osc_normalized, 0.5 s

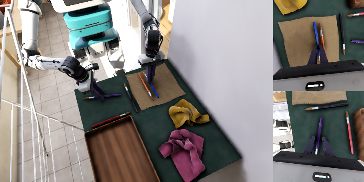R 494 -85 26, 9 29 -95, 96 -28 0, 33. L 520 200 42, 17 -11 -98, -2 -99 11, 11. Base. Camera 1050 -75 784, -54 19 -82, 38 92 -3

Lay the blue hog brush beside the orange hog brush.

[0.002, -0.001, -0.048, 0.000, 0.000, 0.000, 0.48, -0.003, -0.016, -0.017, -0.464, 0.001, 0.003, 0.88, 0.000, 0.000, 0.000]
